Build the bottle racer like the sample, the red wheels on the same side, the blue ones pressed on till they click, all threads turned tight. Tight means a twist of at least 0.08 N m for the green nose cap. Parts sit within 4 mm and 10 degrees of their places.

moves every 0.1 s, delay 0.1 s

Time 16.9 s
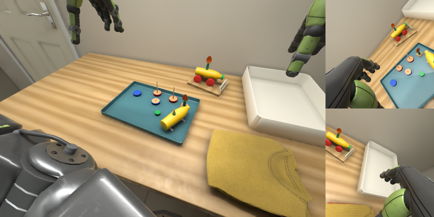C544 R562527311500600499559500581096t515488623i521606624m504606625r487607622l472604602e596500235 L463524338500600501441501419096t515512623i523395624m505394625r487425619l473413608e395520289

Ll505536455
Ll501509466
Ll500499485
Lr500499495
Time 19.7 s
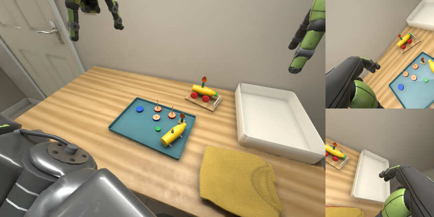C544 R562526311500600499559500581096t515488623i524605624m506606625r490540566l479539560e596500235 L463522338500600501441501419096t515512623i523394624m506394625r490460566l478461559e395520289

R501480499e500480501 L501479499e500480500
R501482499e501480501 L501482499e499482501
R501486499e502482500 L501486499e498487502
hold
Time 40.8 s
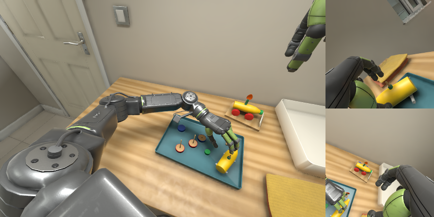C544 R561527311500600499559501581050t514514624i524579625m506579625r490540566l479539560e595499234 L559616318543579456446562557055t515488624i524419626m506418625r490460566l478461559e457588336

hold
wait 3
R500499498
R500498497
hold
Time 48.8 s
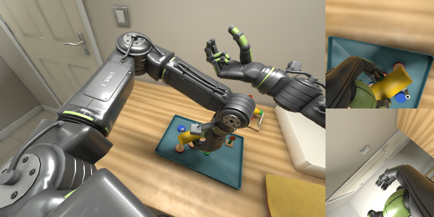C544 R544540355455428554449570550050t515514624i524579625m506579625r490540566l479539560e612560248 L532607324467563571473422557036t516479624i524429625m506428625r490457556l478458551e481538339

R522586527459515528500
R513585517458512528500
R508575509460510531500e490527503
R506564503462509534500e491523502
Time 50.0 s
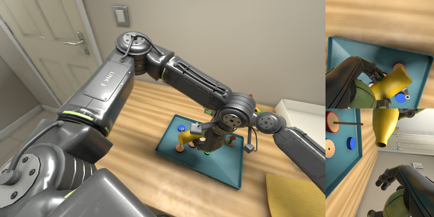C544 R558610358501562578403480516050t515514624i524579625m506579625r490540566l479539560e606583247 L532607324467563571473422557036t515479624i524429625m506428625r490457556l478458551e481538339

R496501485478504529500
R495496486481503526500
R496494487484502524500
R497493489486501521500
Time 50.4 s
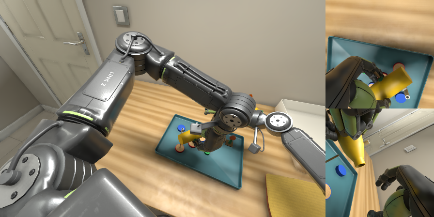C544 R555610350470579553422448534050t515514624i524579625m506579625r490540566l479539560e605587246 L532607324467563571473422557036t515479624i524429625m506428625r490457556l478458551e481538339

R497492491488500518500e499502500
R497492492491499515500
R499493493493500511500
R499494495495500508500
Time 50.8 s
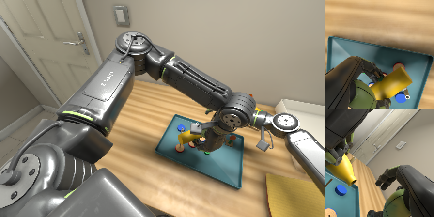C544 R553608347453578542434438543050t515514624i524579625m506579625r490540566l479539560e605588245 L532606324467563571473422557036t515479624i524429625m506428625r490457556l478458551e481538339

R499495497497500505500
hold
R499499499499500501500
hold
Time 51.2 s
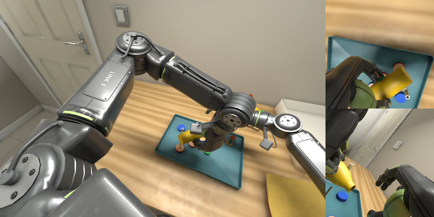C544 R553607346448577538438436546050t515514624i524579625m506579625r490540566l479539560e605589245 L532606324467563571473422557036t515479624i524429625m506428625r490457556l478458551e481538339

hold
R500500499
R500508499501500500500
R500517499
R500522499
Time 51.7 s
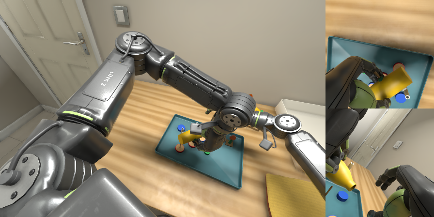C544 R553609346448576538439435546050t515514624i524579625m506579625r490540566l479539560e603591245 L532606324467563571473422557036t515479624i524429625m506428625r490457556l478458551e481538339

R500521499501500499500e494507501
R499513499
hold
hold
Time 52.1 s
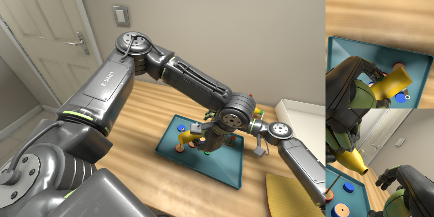C544 R553617346448576539438435545050t515514624i524579625m506579625r490540566l479539560e602594245 L532607324467563571473422557036t515479624i524429625m506428625r490457556l478458551e481538339

hold
L500501497500501499500
L500503495500503498500
L500506494500503498500
L500508495500503498500
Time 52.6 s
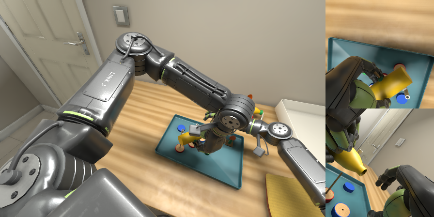C544 R553617346449576539438436545050t515514624i524579625m506579625r490540566l479539560e602594245 L532608323470563571473422557036t515479624i524429625m506428625r490457556l478458551e481538339

L500507496
L499504498
hold
L499500499
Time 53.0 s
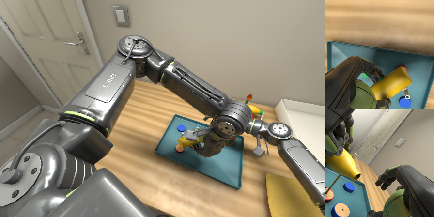C544 R553617346449576539438436545050t515514624i524579625m506579625r490540566l479539560e602593245 L532611322473564572474423558036t515479624i524429625m506428625r490457556l478458551e482540340

hold
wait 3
L500497500499501499500
L500496500497502498500
L499496500496503498500
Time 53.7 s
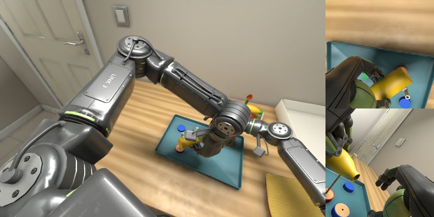C544 R553617346449576539438436545050t515514624i524579625m506579625r490540566l479539560e602594245 L532611322474565572473424559036t515479624i524429625m506428625r490457556l478458551e480540340

L499498500496503499500
L499502500497501499500
L500505499
L500505499
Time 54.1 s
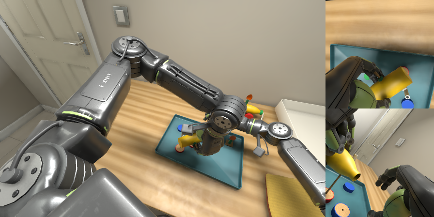C544 R553617346449576539438436545050t515514624i524579625m506579625r490540566l479539560e602593245 L532611323477569569473428564036t515479624i524429625m506428625r490457556l478458551e478541341

L499505499
R500499499
L499504500t501478495i499509498m500507498
hold
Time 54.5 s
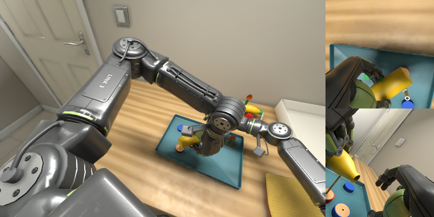C544 R553617346449576539438435545050t515514624i524579625m506579625r490540566l479539560e602594245 L532611323477568569473427563036t515481624i523431625m506430625r490457556l478458551e478541341

hold
L499502500
L499500500
L499497500
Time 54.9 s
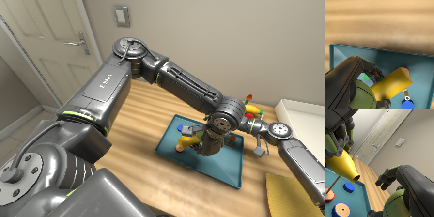C544 R553617346449576539438436545050t515514624i524579625m506579625r490540566l479539560e602594245 L532611323477568569473427563036t515480624i523430625m506429625r490457556l478458551e478541341

L499494499
L499493499
L499494499
L500496499
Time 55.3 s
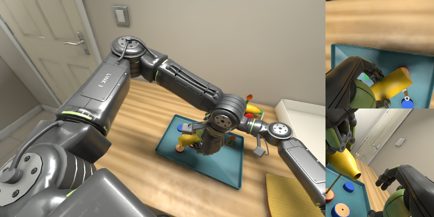C544 R553617346449576539438436545050t515514624i524579625m506579625r490540566l479539560e602593244 L532609323477569569473428564036t514480624i523430625m506428625r490457556l478458551e477540341

hold
hold
hold
L499500498
L499502498501500499500t503478495m500509497
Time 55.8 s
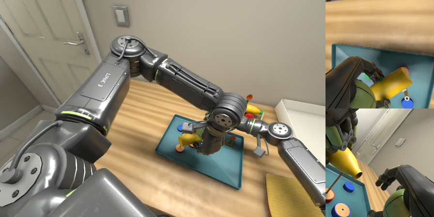C544 R553617346449576539438436545050t515514624i524579625m506579625r490540566l479539560e602594244 L532609323477569569473428564036t514480624i523430625m506428625r490457556l478458551e477540341

L499504499
L499505499501500499500
L499505499501500499500
L499505499
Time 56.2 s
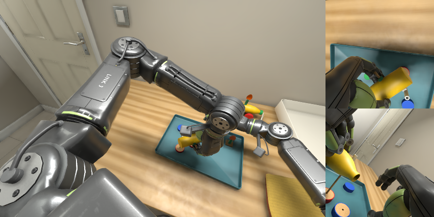C544 R553617346449576539438436545050t515514624i524579625m506579625r490540566l479539560e602594244 L532611322478568570472427563036t515479624i524429625m506429625r490457556l478458551e477541341

L499505499
hold
L500502499
Lt498478494m500506498
hold
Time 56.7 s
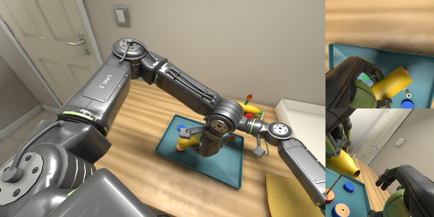C544 R553617346449576539438436545050t515514624i524579625m506579625r490540566l479539560e602594245 L532612323478568570472427562036t518480624i523429625m506430624r490457556l478458551e478542341

hold
hold
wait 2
L500500499t497478495
L500498500
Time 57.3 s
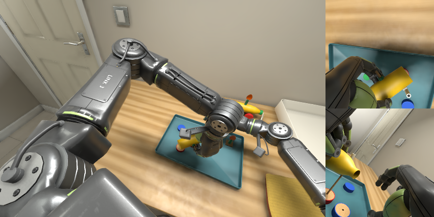C544 R553617346449576539438436545050t515514624i524579625m506579625r490540566l479539560e602594245 L532612323478568571472427562036t517480624i523429625m506430624r490457556l478458551e478542341

L500495500
L499493499
L499493499
L500494499t503479495m499510497
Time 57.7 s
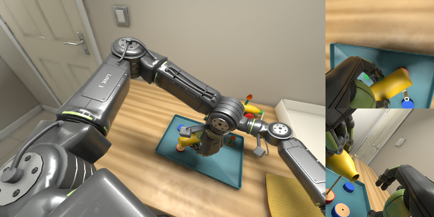C544 R553617346449576539438436545050t515514624i524579625m506579625r490540566l479539560e602594245 L532611323478568570472427562036t513479624i524429625m506428625r490457556l478458551e477541341

L500496499
hold
hold
L500500499500499500500
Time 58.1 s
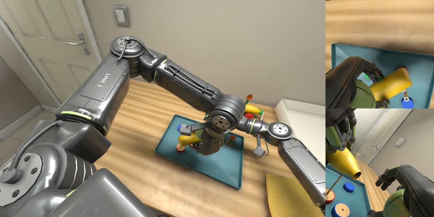C544 R553617346449576539438436545050t515514624i524579625m506579625r490540566l479539560e602594244 L532609323478568570472427562036t513479624i523429625m506428625r490457556l478458551e477541341

L500501500e502499499
L500502500500499499500e501499499
L500503500500499499500
L500505499t504479495i499511497
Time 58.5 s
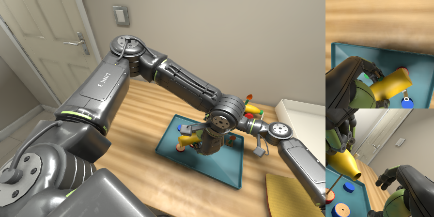C544 R553617346448576539438436545050t515514624i524579625m506579625r490540566l479539560e602593244 L532610323478568570471427562036t513479624i523429625m506428625r490457556l478458551e477540341

L500505499
L500503499
L500502499
hold
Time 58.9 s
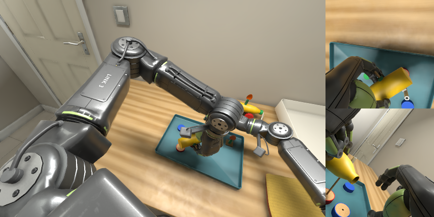C544 R553617346449576539438436545050t515514624i524579625m506579625r490540566l479539560e602593244 L532612323478568569471427562036t514479624i524429625m506428625r490457556l478458551e477541341

hold
hold
L499504499
L499509499
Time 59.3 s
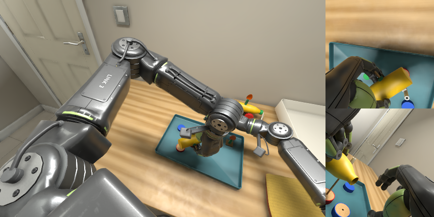C544 R553617346449576539438436545050t515514624i524579625m506579625r490540566l479539560e602593244 L532613323478568569471427562036t514479624i524429625m506428625r490457556l478458551e477542341

L499516499499502500500
L500521500
L500522500500502501500
L500518499
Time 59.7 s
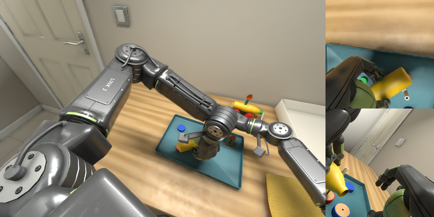C544 R553617346449576539438436545050t515514624i524579625m506579625r490540566l479539560e602593244 L532621323479569569472428563036t514479624i524429625m506428625r490457556l478458551e478546341

L499512499500501500500
L499506499
L500502499
hold
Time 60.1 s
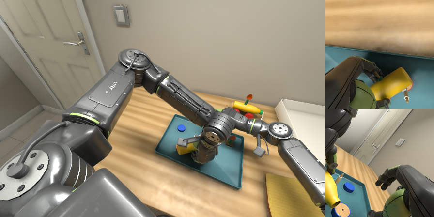C544 R553617346449576539438436545050t515514624i524579625m506579625r490540566l479539560e602593244 L532626323479569569473428564036t514479624i524429625m506428625r490457556l478458551e479549342

hold
Lt504479495
Lt503484497i499508498m500507498
L500499498t501494499i500503499m500502499
L500498497t500501500i500499500m500499500
L501497494t500503500i500497500m500497500
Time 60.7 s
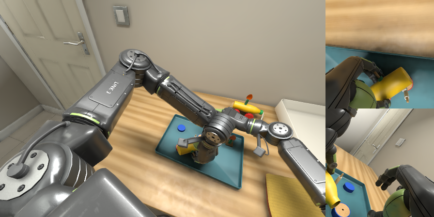C544 R553617346449576539438436545050t515514624i524579625m506579625r490540566l479539560e602593244 L532626323479569570473428564037t515480624i524429625m506428625r490457556l478458551e479549341

L502495491t500504500i500495500m500495500
L504491485t500508500i500490500m500491500r500502504l501502502
L505487481t500506500i500492500m500493500r500501504l500501503
L503482483r500502507l501502506e510488496
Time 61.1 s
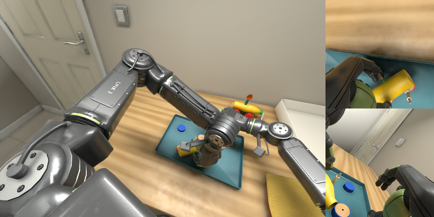C544 R553617346449576539438436545050t515514624i524579625m506579625r490540566l479539560e602593244 L534623318479569569473428564052t514487624i524420625m506420625r490458558l478459552e482549341

R500499499499500499500 L499475491i500499500r500500504l500501504
R497499497496500496500 L490467506r500500503l500500502
R493499496493500491500 L481463521r500500502l500500502
R488500494488500483500 L473465532r500500502
